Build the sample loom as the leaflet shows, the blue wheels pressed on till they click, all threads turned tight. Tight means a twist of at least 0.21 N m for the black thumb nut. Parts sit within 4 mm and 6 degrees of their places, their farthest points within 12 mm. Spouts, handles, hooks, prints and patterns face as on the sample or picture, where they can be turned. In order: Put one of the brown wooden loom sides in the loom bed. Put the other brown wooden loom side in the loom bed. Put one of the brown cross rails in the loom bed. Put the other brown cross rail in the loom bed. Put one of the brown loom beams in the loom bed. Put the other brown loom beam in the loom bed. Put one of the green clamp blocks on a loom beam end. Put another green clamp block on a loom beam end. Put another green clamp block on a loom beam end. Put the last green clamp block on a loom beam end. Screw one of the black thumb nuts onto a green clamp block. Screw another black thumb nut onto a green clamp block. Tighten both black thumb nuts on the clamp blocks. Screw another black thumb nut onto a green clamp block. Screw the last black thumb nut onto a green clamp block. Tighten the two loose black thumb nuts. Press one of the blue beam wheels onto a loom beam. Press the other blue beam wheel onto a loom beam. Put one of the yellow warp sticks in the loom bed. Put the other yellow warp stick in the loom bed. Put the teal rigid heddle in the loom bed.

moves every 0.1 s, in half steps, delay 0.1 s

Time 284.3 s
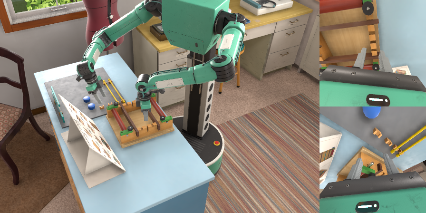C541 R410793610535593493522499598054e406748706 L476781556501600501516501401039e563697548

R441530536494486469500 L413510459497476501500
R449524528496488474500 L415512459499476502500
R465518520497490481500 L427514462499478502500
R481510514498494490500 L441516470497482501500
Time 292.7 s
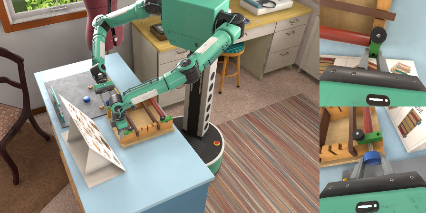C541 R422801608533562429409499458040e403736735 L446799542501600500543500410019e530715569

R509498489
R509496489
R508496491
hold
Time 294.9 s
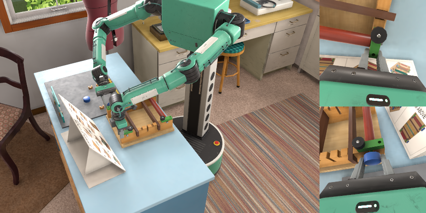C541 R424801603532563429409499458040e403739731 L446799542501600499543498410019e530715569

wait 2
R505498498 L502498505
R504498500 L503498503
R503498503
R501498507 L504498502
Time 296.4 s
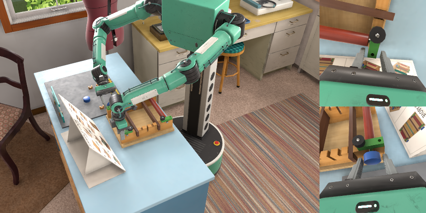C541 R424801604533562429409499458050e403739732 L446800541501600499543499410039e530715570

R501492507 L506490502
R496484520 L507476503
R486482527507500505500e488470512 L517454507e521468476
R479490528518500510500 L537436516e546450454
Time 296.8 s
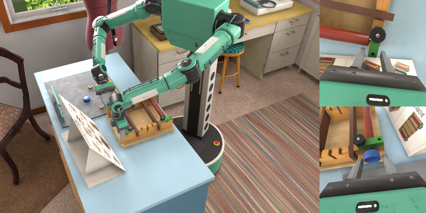C541 R423800606533562429409499458050e403737734 L446797542501600499543499410039e531714568

R475498524527500514500 L561436524e568442442
R473504521533500514500 L581448535
R472506520535500515500 L593464542
R471506522536500518500 L598480546
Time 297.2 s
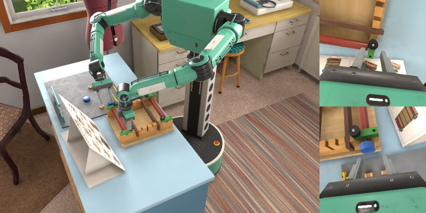C541 R417799611527576441409499458050e400731733 L458785547501600499543499410039e546702556

R470506524536500518504 L597490548e580476465
R470506524534500517500 L598496546
R471504522535500515500 L600502547
R471504522535500515500 L600504545
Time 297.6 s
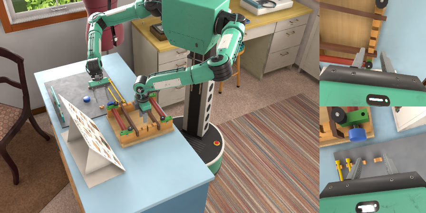C541 R410801616516592463409499458054e398729727 L478783557501600499543499410039e564696548

R471502522534498517500 L600506545e571490482
R471502522534498517500 L600506547e569492486
R470502524534500517500 L592508544e563498490
R470502524536500518500 L580510536e555502493
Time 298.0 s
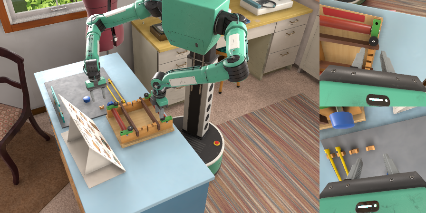C541 R403802621505599488410500457054e396729719 L498784567501600500543499410039e581694544

R472500525536500518500 L560512528e539504495
R471500522534500517500 L538512518
R468500523534500517500 L519508511
R470498524535500515500
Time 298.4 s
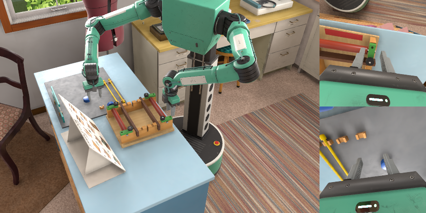C541 R396802626493599514410500457054e396729710 L511786573501600500543500410039e590694543

R470498524534500517500 L504500502
R471496522534500517500
R471496522534500517500
R471496522534500517500
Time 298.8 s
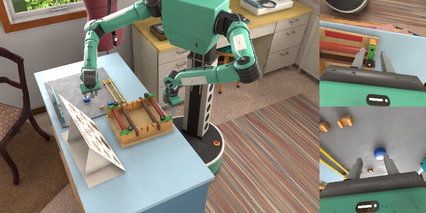C541 R389802631482590539409500457054e397729700 L512787574501600500543500410039e590694543

R473496521532500516500
R476494520529500514500e506494455
R482494516524500510500e504486460
R489494511517500507500e503488468
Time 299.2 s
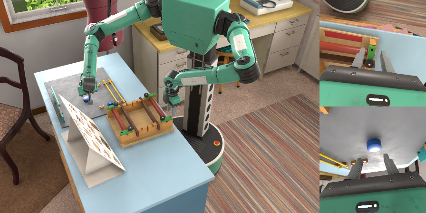C541 R383802636473576559409500458054e398729691 L512787574501600500543500410039e590694543

R495496507e502494481
hold
hold
hold
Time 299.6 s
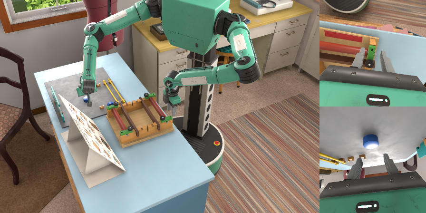C541 R381801637471570565409501458054e398727688 L512787574501600500543500410039e590694543

hold
R502498501
L502500501
hold
L502500501
R502498501
R502498501502500501500
hold
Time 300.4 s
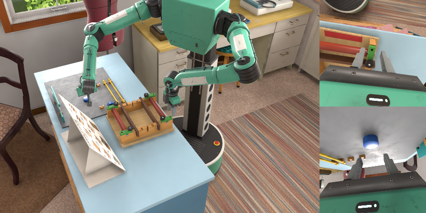C541 R381801637471571564409501458054e398727688 L512787574501600500543500410039e590695543

R502504501 L501506503
R502516501499500502500 L501518503499500502500
R502530501 L502534501
R502540501 L504548502
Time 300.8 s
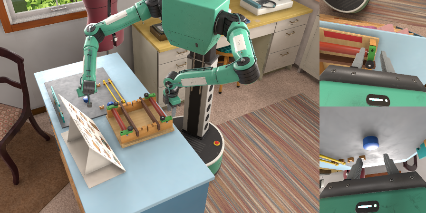C541 R381803637470570565409501458054e399728687 L512789574501600500543500410039e590696543

R502540501 L502546501
R502530501499498502500 L502534501
R502516501 L502518501
R501506503 L503508503
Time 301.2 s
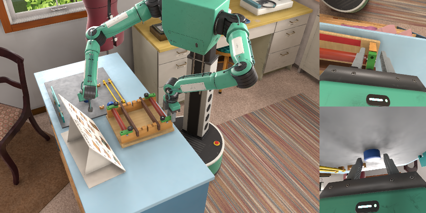C541 R381811637469570565410500457054e401732685 L512798573501600500543500410039e589701543

R501502503
L502500501
hold
R502496501500500500460 L502498501500500500460
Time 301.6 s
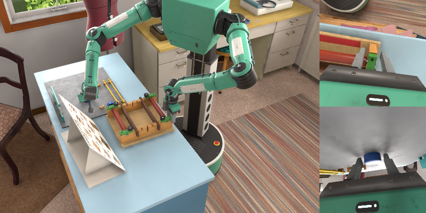C541 R381812637469570565410500457054e401733685 L512799574500600500543500410039e588702543

R502496501500500500460 L502498501
R502496501500500500460
R502498501500500500490
R502496501500500500490
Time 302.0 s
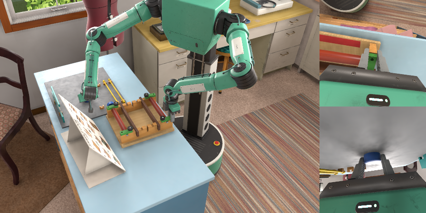C541 R381812637469570565410500457040e401733685 L512800574501600500543500410020e588702543

R504482502500500500490
R510462502496500498500
R530444500487502494500
R554436501478502491500
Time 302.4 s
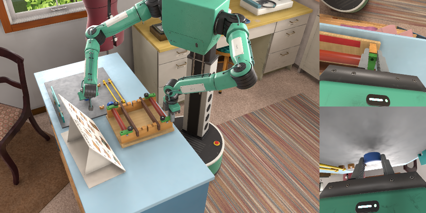C541 R383807637470572563410500457040e400731687 L512800574501600500543500410019e588702543

R570446499471500487500e480474552
R579466499468500484500e486484553
R581482498467500481500e491492553
R581490498465502481500
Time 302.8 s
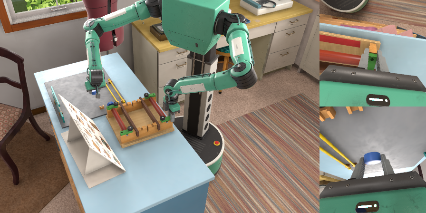C541 R397798636477586545410499457040e396726699 L512800574501600500543500410019e588702543

R583494499464502482500
R583498499464500482500
R583502499466500483500
R582502496466500483500
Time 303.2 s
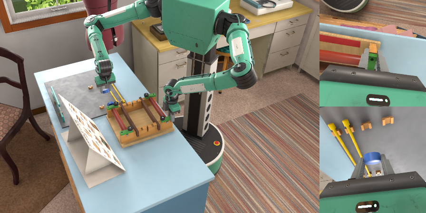C541 R414797636489597521410499457040e395726711 L512800574501600500543500410019e588702543

R582502496464500482500
R581502498464500482500
R581500498464500482500
R581500498464500482500
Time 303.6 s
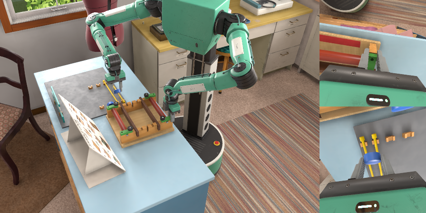C541 R432798635501600495409499458040e396727721 L512800574501600500543500410019e588702543

R583500499466500483500e507502534
R581500498465500485500
R581498498463500484500
R581498498464500482500
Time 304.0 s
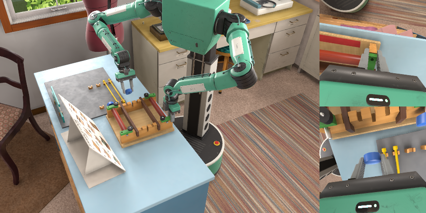C541 R449799634513594469409498458040e397727729 L512800574501600500543500410019e588702543

R581498498466500483500
R581500500466500483500
R574502501468500484500
R563504501473500486500
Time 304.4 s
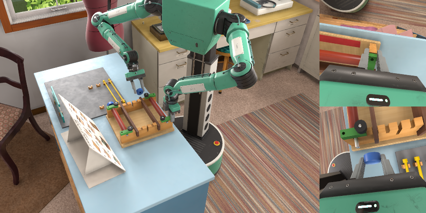C541 R466799634524581446409499458040e401732737 L512800574501600500543500410019e588702543

R544506499480500491500
R528506501487500494500
R513504501
R504502502
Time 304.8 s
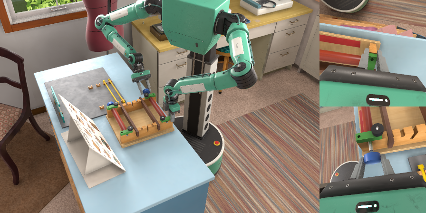C541 R474800634529572436409499458040e405738741 L512800574501600500543500410019e588702543

hold
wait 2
R502498501
R503498497
R506498492
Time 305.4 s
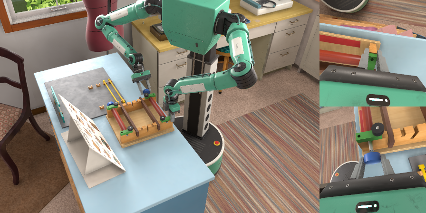C541 R474801633528572436409499458040e405738741 L512800574501600500543500410019e588702543

R507500490499498502500
R507500490
R507498490
R508498491
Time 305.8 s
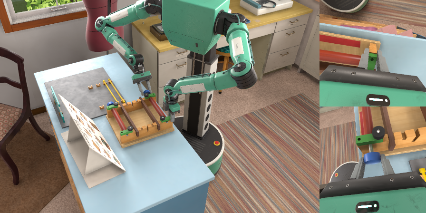C541 R475801631529572436410498457040e406740739 L512800574501600500543500410019e588702543

R508498492
hold
hold
hold
R504498495
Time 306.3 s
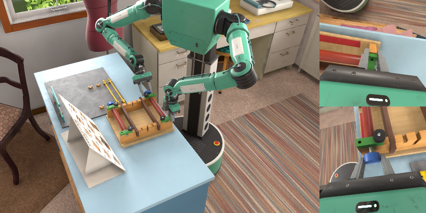C541 R476801630528572436410498457040e406742737 L512800574501600500543500410019e588702543

R507498490 L501498503
R509498484 L499498508
R510498482 L496498514
R512498481 L495498517
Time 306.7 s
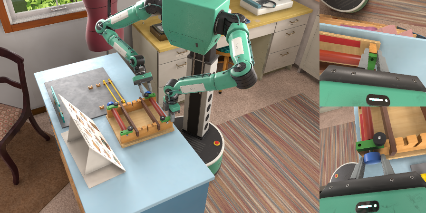C541 R477801628528572437410498457040e406743735 L512800574501600500543499410019e588702543

R514498478 L493498521
R515498476 L492498523
R514498478
R512498481 L495498517
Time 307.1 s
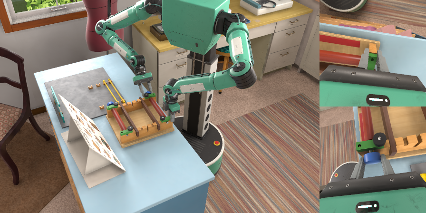C541 R477801628527573438409498458040e406744734 L512800574501600498544498410020e588702543

R510498487 L496498514
R506498492 L498498510
R504498495 L499498506
hold
R506498496496500498500
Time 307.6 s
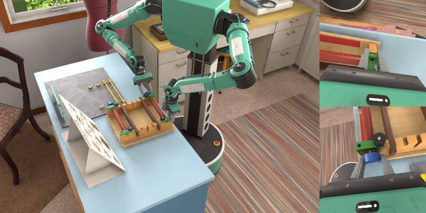C541 R476801627528573437409498458040e406744734 L512800574501600499543498410019e588702543

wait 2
R505498498
R504498500 L500498504
R502498501 L501498503
R500498504
R499498506 L502498501
R499498508
